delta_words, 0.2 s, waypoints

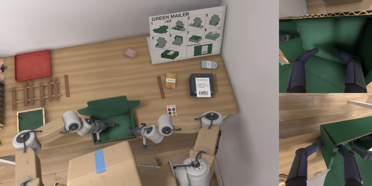R -27 1409 314, -43 86 30, -90 -40 -15, 13, tips 0 -13 144, 0 17 145. L -165 1409 325, 38 90 20, -90 41 -16, 39, tips 0 27 146, 0 -28 147. Base. Camera 1438, 0 94 35, 100 0 0

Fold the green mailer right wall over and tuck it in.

R left 1 up 1 away 1 tipright 3 close 13t500517492i500474487 L down 5 near 1 tipaway 0 open 9t500509502i500500500 B500500500
